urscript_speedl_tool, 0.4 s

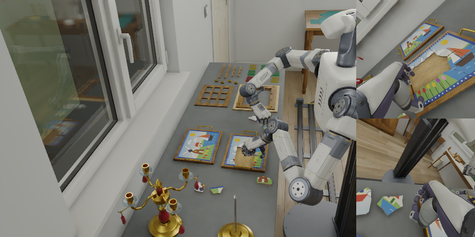R 371 1076 1575, 1 100 1, 64 0 -77, 0, tips 18 34 106, 19 54 108, 6 44 74, -10 41 66, -21 39 59. L 265 1071 1317, 0 100 1, 94 0 -34, 41, tips 15 -9 116, 15 -85 117, 6 -43 74, -10 -40 66, -22 -39 60. Base. Camera 1126, -5 53 85, 100 9 0

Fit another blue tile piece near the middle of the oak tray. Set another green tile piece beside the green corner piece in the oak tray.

speedl(in_tool([0.018, -0.009, 0.000, 0.00, 0.00, -0.24]), a=5) # right
rq_move(204) # right
set_thumb([-0.005, -0.042, 0.003]) # right
set_index([-0.008, 0.052, 0.000]) # right
set_middle([0.000, 0.000, 0.000]) # right
set_ring([0.000, 0.000, 0.000]) # right
set_little([0.000, 0.000, 0.000]) # right
speedl(in_tool([-0.036, -0.020, -0.001, 0.00, 0.00, 0.02]), a=5) # left
rq_move(146) # left
set_thumb([0.000, 0.000, 0.000]) # left
set_index([0.000, 0.000, 0.000]) # left
set_middle([0.000, 0.000, 0.000]) # left
set_ring([0.000, 0.000, 0.000]) # left
set_little([0.000, 0.000, 0.000]) # left
set_base([0.000, 0.000, 0.000])
